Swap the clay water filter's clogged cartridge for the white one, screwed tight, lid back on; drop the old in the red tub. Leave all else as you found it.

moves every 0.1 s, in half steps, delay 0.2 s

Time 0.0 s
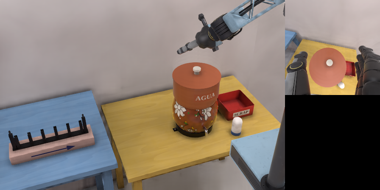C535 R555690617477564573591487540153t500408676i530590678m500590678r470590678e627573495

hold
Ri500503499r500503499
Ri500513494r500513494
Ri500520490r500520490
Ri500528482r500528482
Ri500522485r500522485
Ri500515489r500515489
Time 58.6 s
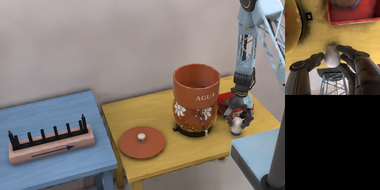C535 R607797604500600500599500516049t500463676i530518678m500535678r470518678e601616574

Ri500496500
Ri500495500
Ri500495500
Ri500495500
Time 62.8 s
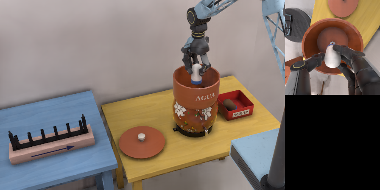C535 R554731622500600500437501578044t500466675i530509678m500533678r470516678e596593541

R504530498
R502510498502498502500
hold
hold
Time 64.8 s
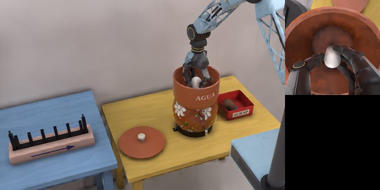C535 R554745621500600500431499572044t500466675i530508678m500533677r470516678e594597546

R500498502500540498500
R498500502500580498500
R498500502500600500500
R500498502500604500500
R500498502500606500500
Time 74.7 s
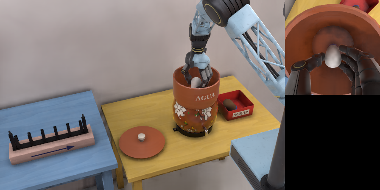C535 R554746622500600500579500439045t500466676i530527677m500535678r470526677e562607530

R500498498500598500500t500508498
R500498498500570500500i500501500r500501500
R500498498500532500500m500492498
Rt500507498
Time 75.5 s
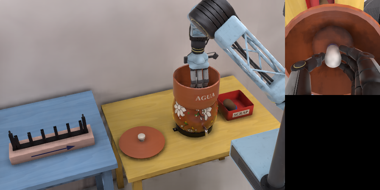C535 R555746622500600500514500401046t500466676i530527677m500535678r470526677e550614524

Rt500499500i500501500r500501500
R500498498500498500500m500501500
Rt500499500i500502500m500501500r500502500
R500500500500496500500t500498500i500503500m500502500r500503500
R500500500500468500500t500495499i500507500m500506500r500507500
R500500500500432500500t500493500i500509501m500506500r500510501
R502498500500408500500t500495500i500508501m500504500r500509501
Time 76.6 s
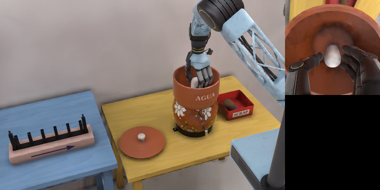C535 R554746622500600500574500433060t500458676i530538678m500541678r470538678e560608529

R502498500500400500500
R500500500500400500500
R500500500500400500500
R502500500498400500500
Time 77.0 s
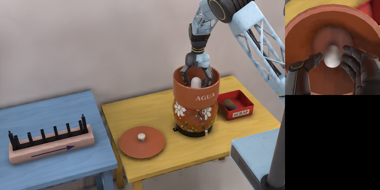C535 R554746622500600500599500490058t500458676i530539678m500540678r470539678e567604532

R500498500498400500500
R500500500500400500500
R500500500500400502500
R502498500500400502500
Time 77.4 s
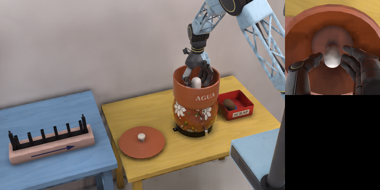C535 R554746622501600500581500558058t500459676i530539678m500539678r470540678e575601537

R502500500498400500500
R502500498498400500500
R500500500500402500500
R502498500500402502500e533494516
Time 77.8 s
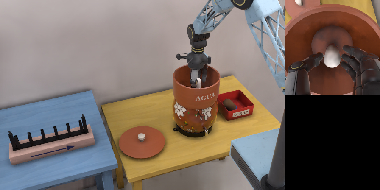C535 R554746622500600500522500597058t500459676i530539678m500539678r470540678e584598542

R500500500498400502500
R500500500498400500500
R500500500500400500500
R500500500500400500500
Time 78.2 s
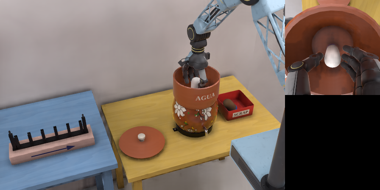C535 R554746622500600500445500583058t500459676i530539678m500539678r470540678e593597547

R500500500500400500500
R502502500498400500500
R502500500498400500500
R500500500498400502500
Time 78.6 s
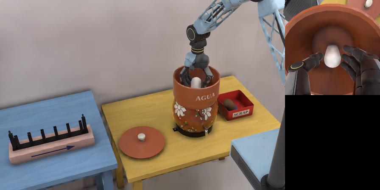C535 R554746622500600500403500526058t500459676i530539678m500539678r470540678e600597551

R500500500500400502500
R500500500500400500500
R500500500500420500500
R500500500500456500500
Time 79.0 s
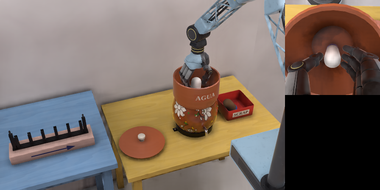C535 R554746622500600500407500464058t500459676i530539678m500539678r470540678e606598555

hold
hold
hold
Rt500503500i500497500m500496500r500497500
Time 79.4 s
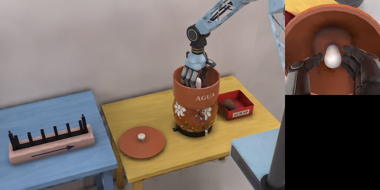C535 R554746622500600500427500432058t500459676i530539678m500539678r470540678e610598557

R500500500500502500500t500505500i500494500m500494500r500494500
Rt500505500i500495500r500491500
R500500500500502500500t500505500i500495500m500494500r500496500
Rt500505500i500495500m500499500r500496500
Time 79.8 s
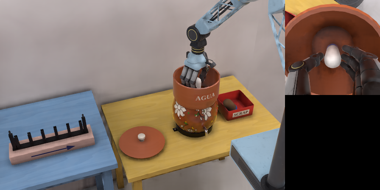C535 R554746622500600500426500433052t500461676i530536678m500536678r470536678e610598557

R500498500500510500500t500505499i500495500r500497500
R500500500500542500500t500508498i500497499m500495498
R500500500500578500500t500515495i500495498m500490497r500493498
R500498500500596500500t500519494i500494498m500487497r500492498
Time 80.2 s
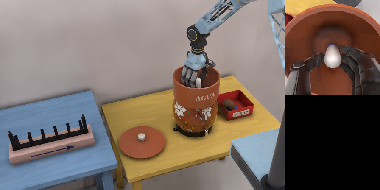C535 R554746622500600500418500442047t500465676i530530678m500535679r470530678e608598556

R500498500500600500500t500516496m500488498r500494499e460496475
R498498500502602500500i500496500m500486498r500496500
R496498500502602500500t500513497i500499500r500499500
R496498502500600500500t500511497m500489498
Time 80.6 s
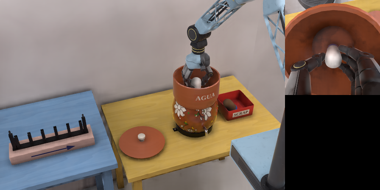C535 R555746622500600499400500500045t500468675i530525676m500535678r470524676e603598553

R498498502500600498500t500509498i500502501m500490498r500502501
R498498502500600498500t500507498i500503501m500491498r500503501
R498498502500600498500i500503501m500492498r500504501
R500498502500602500500t500506498
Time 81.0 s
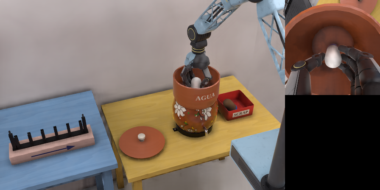C535 R554746621500600500431500572045t500466676i530525677m500535679r470524677e594597547

R500498502502602500500i500502500
R500498502502600498500t500508498i500501500m500492498
R500498502500600498500t500509498m500491498r500499500
R500498502500600500500t500511498i500499500m500490498
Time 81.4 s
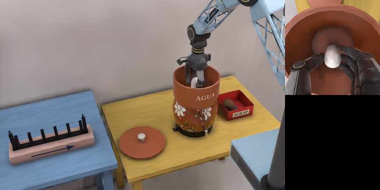C535 R554746621500600500496500600046t500465676i530528677m500534679r470527677e587598543

R502498502500600500500i500498500r500498500e456508477
R502498502500600500500
R500498502500600498500i500499500m500491498
R502498502502600498500t500508498i500501500m500492498r500501500
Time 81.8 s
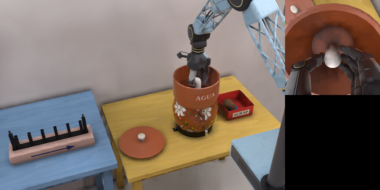C535 R554746622500600499563501577045t500466676i530526677m500534679r470525677e578600539

R502498500502600498500t500507498i500502500m500493498r500502500
R502498500500602500500t500506498
R502498500500602500500i500502500r500502500
R502498500500600500500i500501500m500491498r500501500
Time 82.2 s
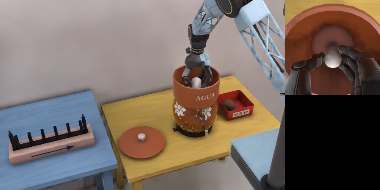C535 R554746622500600500599500516046t500466676i530528677m500535679r470526677e570603534

R502498500500600498500t500509498i500499500r500499500
R502498500500600498500t500511498i500498500m500490498r500498500
R500498500500600500500
R500498498500600500500e452530474
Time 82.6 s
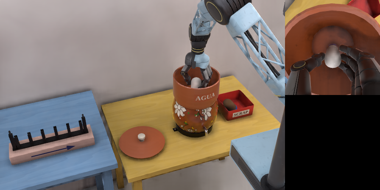C535 R554746622500600500584500446045t500466676i530528677m500534679r470526677e561607530

R502498498500600500500t500508498m500491498
R500498498500598498500t500506498i500501500m500492498r500501500
R500498498500572500500t500505498i500502500r500502500
R500498498500534500500m500493498
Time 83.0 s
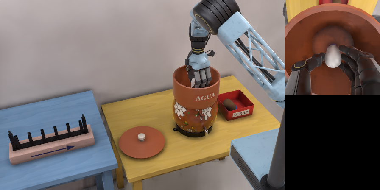C535 R554746622500600500528500404045t500466676i530527677m500535679r470525677e552613525

Rm500492498
Rt500508498i500499500m500491498
Rt500509498r500499500
R498496498500498500500t500504499i500499500m500496499
Rt500499500i500501500m500501500r500501500
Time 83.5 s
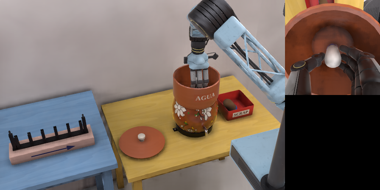C535 R555746622500600500514500401046t500466676i530528677m500534679r470527677e550615525

R498498498500498500500i500502500
Rt500499500m500501500r500502500
R500498500500498500500t500499500i500502500m500501500r500502500
R500500500500496500500t500498500i500503500m500502500r500503500
R502500500500468500500t500494500i500507500m500506500r500507500
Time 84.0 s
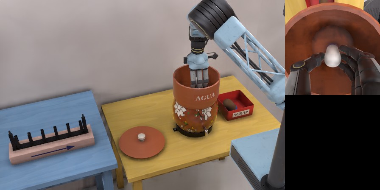C535 R554746622500600500514500401049t500464676i530529677m500536679r470528677e550615524

R502500500500432500500t500494500i500509501r500510501
R502498500500408500500t500496500m500503500
R502500500500400500500
R500500500500398500500i500502500m500499499
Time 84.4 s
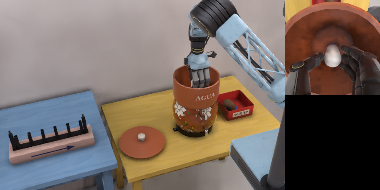C535 R554746622500600500537500407057t500460676i530535677m500540679r470534677e553612526

R500500500500400500500
R502498500500400500500r500501500e541478519
R500498500498400500500
R500500500498400500500
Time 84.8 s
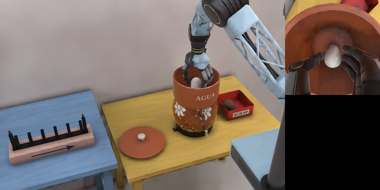C535 R554746622500600500593500463058t500459676i530539678m500540678r470539678e564605531

R500500500500400502500
R502500498500400502500
R502498500500400500500
R500500500500400500500
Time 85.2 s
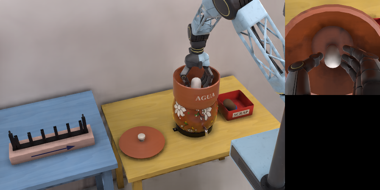C535 R554746622500600500597500525058t500459676i530539678m500540678r470539678e571602535

R500500500498400500500
R502500500498400502500
R502500500500400502500
R502500500500402500500e533492516
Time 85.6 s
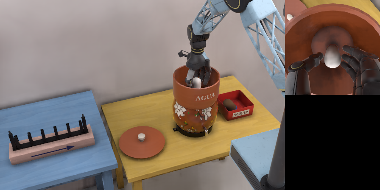C535 R554746622501600500556500583058t500459676i530539678m500540678r470539678e579600539

R500498500500402500500
R498500500498400500500
R502500500498400500500
R502500500498400500500
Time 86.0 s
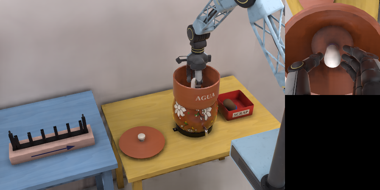C535 R554746622500600500478500598058t500459676i530539678m500540678r470539678e589598545

R500500500500400502500
R500500500500400502500
R502500500500400500500
R500500500498400500500
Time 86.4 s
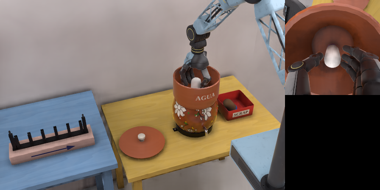C535 R554746622500600500419500559058t500459676i530539678m500540678r470539678e597597549

R500500500498400500500
R502500500498400500500e531502518
R500500498500400500500
R498500500500400502500
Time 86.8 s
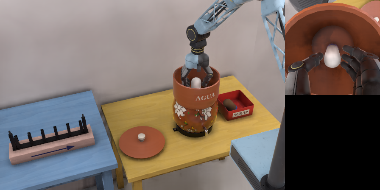C535 R554746622500600500400500499058t500459676i530539678m500540678r470539678e602598553

R500500502500420502500
R502500502500456500500
hold
hold
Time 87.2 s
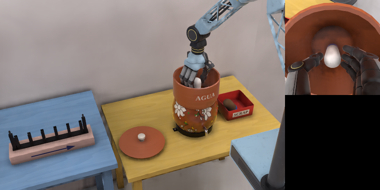C535 R554746622500600500423500437058t500459676i530539678m500540678r470539678e609598556

hold
Rt500513501i500494502m500494502r500493502
Ri500492500m500495502r500491500
Rt500513501i500491500m500495502r500491500
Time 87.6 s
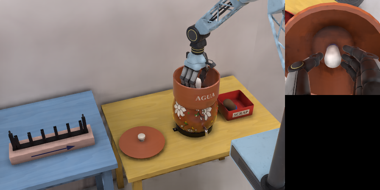C535 R554746622500600500427500432058t500459676i530539678m500540678r470539678e609598557

Rt500514500i500490499m500493501r500489499
Rt500515498i500491499r500490498
Rt500515498i500491499m500491500r500490499
Ri500491499m500490499r500490498
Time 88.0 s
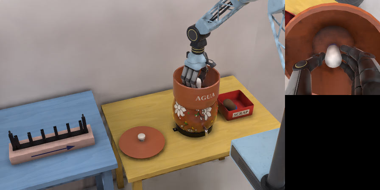C535 R555746622500600500426501432046t500467678i530530678m500537680r470530679e609598557

Ri500491499m500489499r500491499
R496502496i500491499r500491499
Ri500490498r500491498
hold
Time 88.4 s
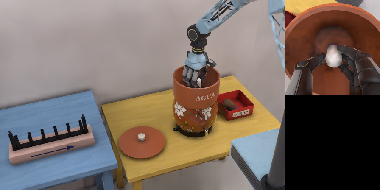C535 R555746622500600501426501432045t500469679i530519678m500537681r470517677e609598557

hold
R498502496498540500500t500510497i500499501m500490497r500500501
R500502496500582500500i500496501r500497501
R500504496500602500500i500495500
R500502496500604500500t500509497i500493499m500492497r500495500
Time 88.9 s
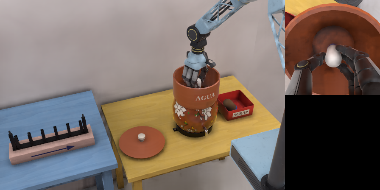C535 R555746622500600500416500446045t500468679i530518678m500536681r470516678e607598555

R500502496500604500500i500492499r500494499
R500502496500602500500t500509497m500493497r500493499
R500502498500602500500t500508497i500492499m500494498r500493499
R502502498500602500500i500491498m500496498r500493499
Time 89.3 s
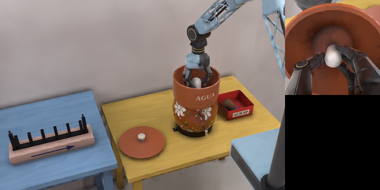C535 R555746622500600500401500517045t500467679i530516679m500535680r470514679e600597551

R502502498500602500500t500512496i500494497m500494498r500496498e458502475
R500502496500602498500t500521493i500490496m500490497r500492496
R500500496500602498500t500529489i500486494m500486496r500488494
R498500498500602498500t500530489i500485494m500484496r500486494
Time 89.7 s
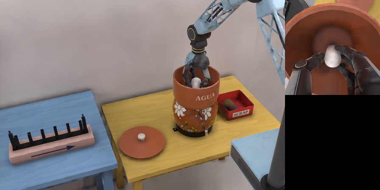C535 R555746622499600500438500578046t500466678i530515680m500535679r470513679e592597546

R498500498500602500500
R498500500500602498500i500485494r500487495
R498498500500600498500
R498498500500600498500
